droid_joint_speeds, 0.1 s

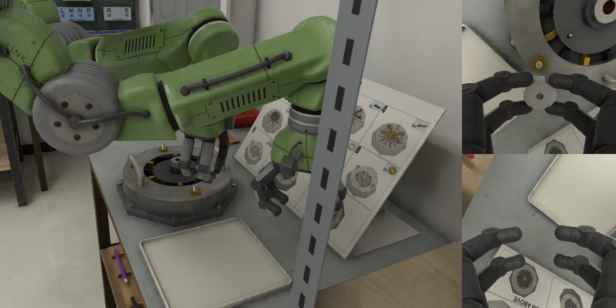R joints 16 -9 41 78 125 141 -20, 457 -303 110, 0 0 -100, -63 78 0, 34, tips 18 -25 131, 18 25 131, -18 25 130, -18 -25 131. L joints -46 6 24 77 128 137 39, 386 -115 96, 0 0 -100, 71 70 0, 15, tips 18 17 130, 18 -14 130, -18 -15 131, -18 15 131. Torso joints 820. Base. Camera 112 -719 472, 43 79 -44, 89 -45 6

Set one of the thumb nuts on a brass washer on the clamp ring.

[-0.01, 0.00, 0.00, 0.00, -0.01, 0.01, 0.00, 0.73, 0.000, 0.000, 0.000, 0.000, 0.000, 0.000, 0.000, 0.000, 0.000, 0.000, 0.000, 0.000, 0.01, -0.14, -0.06, 0.13, 0.10, -0.14, 0.09, 1.00, 0.000, 0.000, 0.000, 0.000, 0.000, 0.000, 0.000, 0.000, 0.000, 0.000, 0.000, 0.000, 0.000, 0.000, 0.000, 0.00]
